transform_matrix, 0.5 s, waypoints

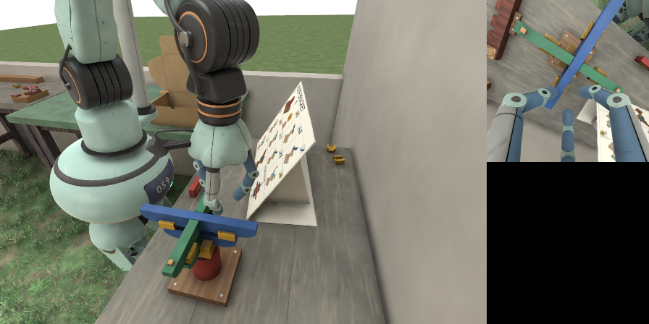R 357 -193 236, -5 -1 -100, -4 100 -1, 38, tips 0 -27 147, 24 14 147, -23 14 147. Base. Camera 477 -486 527, -22 79 -57, 97 25 -3
matrix: -0.998 -0.043 -0.053 0.357 -0.043 0.999 -0.010 -0.193 0.053 -0.008 -0.999 0.236; gripper: 0.038; thumb: 0.000 -0.027 0.147; index: 0.024 0.014 0.147; middle: -0.023 0.014 0.147
base: 0.000 0.000 0.000

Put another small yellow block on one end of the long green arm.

matrix: -0.998 -0.043 -0.053 0.357 -0.043 0.999 -0.011 -0.193 0.053 -0.008 -0.999 0.236; gripper: 0.039; thumb: 0.000 -0.028 0.147; index: 0.024 0.014 0.146
base: 0.000 0.043 0.000
